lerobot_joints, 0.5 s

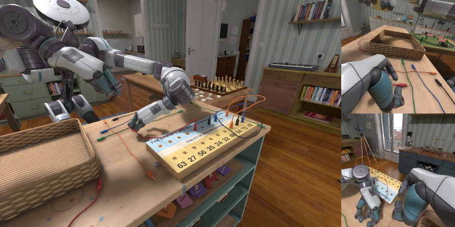R joints 138 64 -91 113 83 -54 63, 765 -192 228, 0 48 -88, 100 0 0, 11, tips 24 36 133, 26 81 135, 9 54 93. L joints 114 21 -83 69 130 -87 -34, 710 -47 34, -65 5 -76, 6 100 2, 11, tips 24 -36 133, 26 -81 135, 8 -55 93. Torso joints 281. Camera 1193 -467 372, -53 74 -41, 82 58 -2
{"right_j1.pos": 138.0, "right_j2.pos": 63.8, "right_j3.pos": -91.2, "right_j4.pos": 112.7, "right_j5.pos": 83.4, "right_j6.pos": -53.6, "right_j7.pos": 63.5, "right_grip.pos": 9, "right_thumb_x.pos": 24.1, "right_thumb_y.pos": 36.0, "right_thumb_z.pos": 133.3, "right_index_x.pos": 25.9, "right_index_y.pos": 80.8, "right_index_z.pos": 135.2, "right_middle_x.pos": 8.7, "right_middle_y.pos": 54.2, "right_middle_z.pos": 93.0, "left_j1.pos": 113.6, "left_j2.pos": 21.4, "left_j3.pos": -82.7, "left_j4.pos": 68.6, "left_j5.pos": 130.0, "left_j6.pos": -87.2, "left_j7.pos": -34.5, "left_grip.pos": 9, "left_thumb_x.pos": 24.1, "left_thumb_y.pos": -35.9, "left_thumb_z.pos": 133.3, "left_index_x.pos": 26.0, "left_index_y.pos": -80.7, "left_index_z.pos": 135.3, "left_middle_x.pos": 8.5, "left_middle_y.pos": -54.6, "left_middle_z.pos": 92.7, "t1.pos": 280.5}

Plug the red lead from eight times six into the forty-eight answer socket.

{"right_j1.pos": 137.7, "right_j2.pos": 63.9, "right_j3.pos": -91.2, "right_j4.pos": 112.7, "right_j5.pos": 83.4, "right_j6.pos": -53.3, "right_j7.pos": 63.5, "right_grip.pos": 10, "right_thumb_x.pos": 24.0, "right_thumb_y.pos": 36.1, "right_thumb_z.pos": 133.3, "right_index_x.pos": 25.8, "right_index_y.pos": 80.6, "right_index_z.pos": 135.2, "right_middle_x.pos": 8.7, "right_middle_y.pos": 54.3, "right_middle_z.pos": 93.2, "left_j1.pos": 112.6, "left_j2.pos": 22.1, "left_j3.pos": -84.0, "left_j4.pos": 71.9, "left_j5.pos": 129.7, "left_j6.pos": -84.1, "left_j7.pos": -33.6, "left_grip.pos": 10, "left_thumb_x.pos": 24.1, "left_thumb_y.pos": -36.0, "left_thumb_z.pos": 133.4, "left_index_x.pos": 25.4, "left_index_y.pos": -80.9, "left_index_z.pos": 135.7, "left_middle_x.pos": 8.5, "left_middle_y.pos": -54.6, "left_middle_z.pos": 92.8, "t1.pos": 281.7}
